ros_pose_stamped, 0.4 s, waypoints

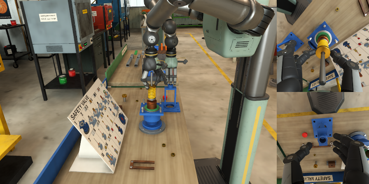R 312 -132 973, 0 0 -100, 17 99 0, 58, tips 0 -39 145, 23 37 147, 0 37 146, -23 37 147. L 454 73 1031, 0 -1 -100, 82 58 -1, 36, tips 0 28 144, 23 -78 145, 0 -26 146, -23 -78 145. Base. Camera 586 1058 1434, -6 -91 -40, -100 8 -4
right_pose: {position: {x: 0.3116, y: -0.1321, z: 0.9725}, orientation: {x: -0.085, y: -0.996, z: -0.001, w: 0.001}}
right_gripper: {position: 0.0583}
right_thumb: {thumb_x: 0.0000, thumb_y: -0.0393, thumb_z: 0.1449}
right_index: {index_x: 0.0230, index_y: 0.0367, index_z: 0.1467}
right_middle: {middle_x: 0.0000, middle_y: 0.0367, middle_z: 0.1465}
right_ring: {ring_x: -0.0230, ring_y: 0.0366, ring_z: 0.1466}
left_pose: {position: {x: 0.4545, y: 0.0725, z: 1.0312}, orientation: {x: 0.459, y: 0.888, z: -0.003, w: 0.000}}
left_gripper: {position: 0.0361}
left_thumb: {thumb_x: 0.0000, thumb_y: 0.0282, thumb_z: 0.1444}
left_index: {index_x: 0.0230, index_y: -0.0780, index_z: 0.1453}
left_middle: {middle_x: 0.0000, middle_y: -0.0256, middle_z: 0.1459}
left_ring: {ring_x: -0.0230, ring_y: -0.0777, ring_z: 0.1448}
base: {forward: 0.0000, left: 0.0000, turn_left: 0.000}

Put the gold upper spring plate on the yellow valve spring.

right_pose: {position: {x: 0.3117, y: -0.1322, z: 0.9725}, orientation: {x: -0.085, y: -0.996, z: -0.001, w: 0.001}}
right_gripper: {position: 0.0580}
right_thumb: {thumb_x: 0.0000, thumb_y: -0.0397, thumb_z: 0.1449}
right_index: {index_x: 0.0230, index_y: 0.0365, index_z: 0.1468}
right_ring: {ring_x: -0.0230, ring_y: 0.0370, ring_z: 0.1467}
left_pose: {position: {x: 0.4544, y: 0.0727, z: 1.0316}, orientation: {x: 0.459, y: 0.888, z: -0.003, w: 0.000}}
left_gripper: {position: 0.0481}
left_thumb: {thumb_x: 0.0000, thumb_y: 0.0433, thumb_z: 0.1489}
left_index: {index_x: 0.0230, index_y: -0.0890, index_z: 0.1392}
left_middle: {middle_x: 0.0000, middle_y: -0.0386, middle_z: 0.1500}
left_ring: {ring_x: -0.0230, ring_y: -0.0903, ring_z: 0.1383}
base: {forward: 0.0000, left: -0.0001, turn_left: 0.000}
